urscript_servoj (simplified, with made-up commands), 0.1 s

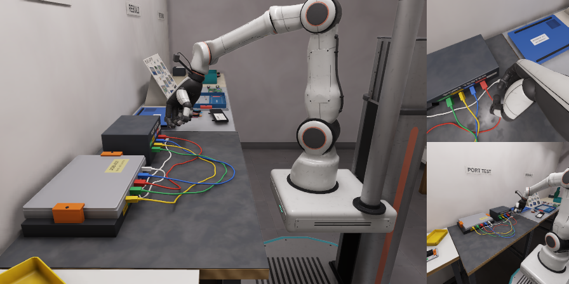R joints 31 -1 114 5 59 2, 536 -143 70, 3 59 -81, 62 -64 -45, 7, tips 24 47 154, 25 87 157, 9 61 105, -14 57 94, -30 55 85. Torso joints 314. Base. Camera 404 935 417, 0 -94 -35, -100 0 0
servoj([0.5353, -0.0134, 1.9867, 0.0881, 1.0313, 0.0356])
rq_move(243)
set_thumb([0.024, 0.047, 0.154])
set_index([0.025, 0.087, 0.157])
set_middle([0.009, 0.061, 0.105])
set_ring([-0.014, 0.057, 0.094])
set_little([-0.030, 0.055, 0.085])
set_torso([0.314])
set_base([0.000, 0.000, 0.0000])

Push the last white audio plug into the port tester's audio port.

servoj([0.6059, -0.0095, 2.0682, 0.3888, 0.8100, -0.3143])
rq_move(242)
set_index([0.025, 0.088, 0.156])
set_middle([0.009, 0.062, 0.106])
set_little([-0.030, 0.055, 0.084])
set_base([0.000, 0.000, 0.0002])
